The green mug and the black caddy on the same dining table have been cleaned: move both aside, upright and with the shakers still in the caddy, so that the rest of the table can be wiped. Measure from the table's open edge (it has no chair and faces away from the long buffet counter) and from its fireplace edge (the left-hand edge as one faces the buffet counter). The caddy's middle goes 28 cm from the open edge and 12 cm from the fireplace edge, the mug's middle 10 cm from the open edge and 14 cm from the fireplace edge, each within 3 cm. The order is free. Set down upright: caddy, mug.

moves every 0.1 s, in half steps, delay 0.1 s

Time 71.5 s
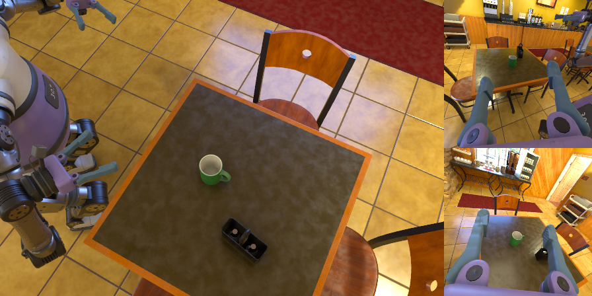C564 R428696348575517564565495424100e372765303 L399722473562513423431463438100e318769551

hold
R514512496501504502500
R535530491501512506500
R555546487501522513500
R565556485500528515500
R567558484501532517500
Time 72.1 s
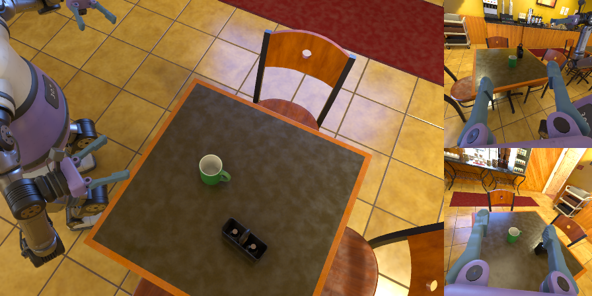C564 R437704346581522555556500417100e370768304 L399722473562513423431463438100e318769551

R567556483501534517500
R563552484501534517500
R558550484501536517500
R555548486501536517500
R553546486501534517500
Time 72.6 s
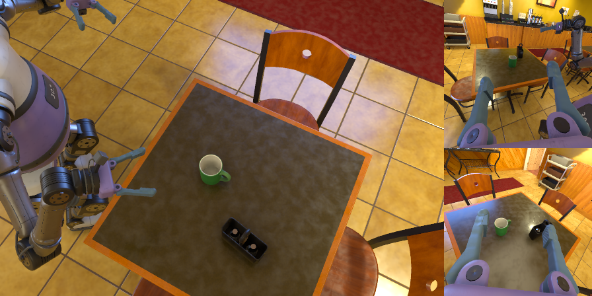C564 R454719342589535528527507404100e367766302 L399722473562513423431463438100e318769551

R553546486501534517500
R552544484502534519500
R551544487502534519500
R549546488501532517500
R550546485501532517500
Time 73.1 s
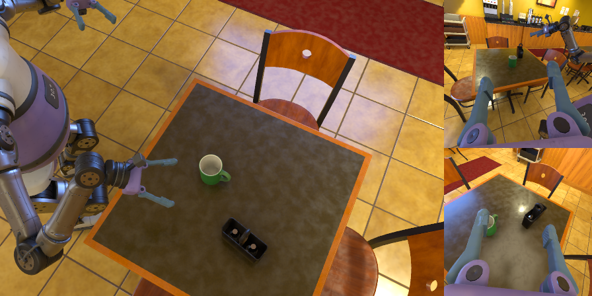C564 R468731338586551500494510401100e374756297 L399722473562513423431463438100e318769551

R549546483501534517500e550478516
R549548483501534517500
R552550484502532519500
R554552484502532519500e557502543
R554554484501532517500e554490540
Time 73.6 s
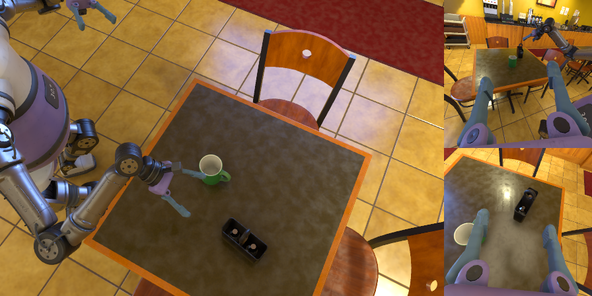C564 R483745333572565475462507408100e388751303 L399722473562513423431463438100e318769551

R556560478501532517500e546480532
R557566471501532517500e546474532
R555566470501526513500e537474526
R547560472501516506500e523478514
R533548475502508504500e511486506
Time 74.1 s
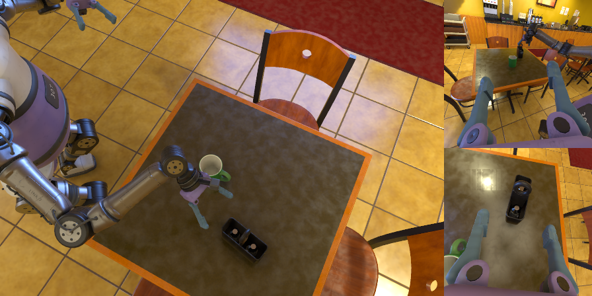C564 R498762326552574458437500422100e401746313 L399722473562513423431463438100e318769551

R523534482
R511518491
hold
hold
R500500500
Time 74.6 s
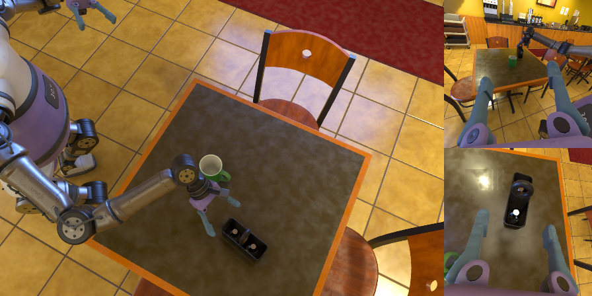C564 R502768323551575457436500424100e403744314 L399722473562513423431463438100e318769551

hold
R508512494
R520530485
R530546479
R537552474e511500515
R537552474e513496516
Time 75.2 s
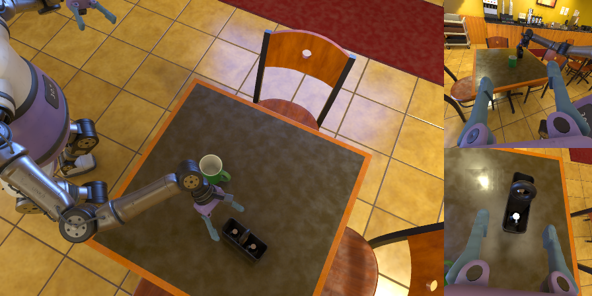C564 R506774320551575457436500424100e404745316 L399722473562513423431463438100e318769551

R535548474e512498519
R530542479e515496520
R522532480e513494514
R514522487
R509514492
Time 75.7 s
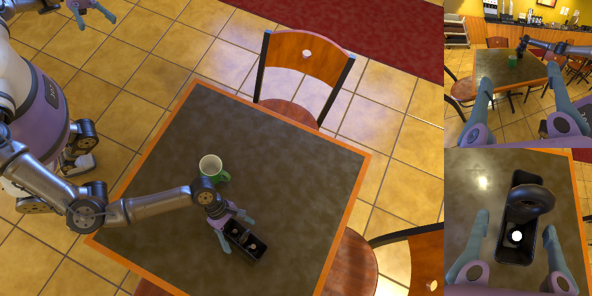C564 R514786313551575457435500424100e408744321 L399722473562513423431463438100e318769551

R507506495
R502502499
hold
R500500500500500500460
R500500500500500500460
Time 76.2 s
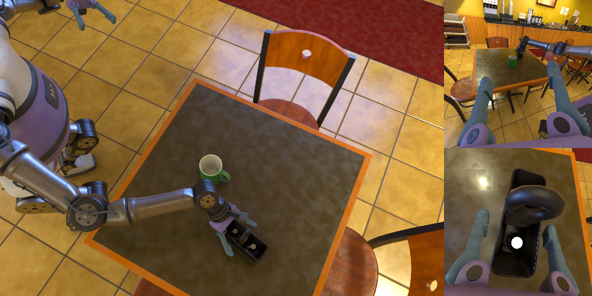C564 R516788312551575457436500423100e409744323 L399722473562513423431463438100e318769551

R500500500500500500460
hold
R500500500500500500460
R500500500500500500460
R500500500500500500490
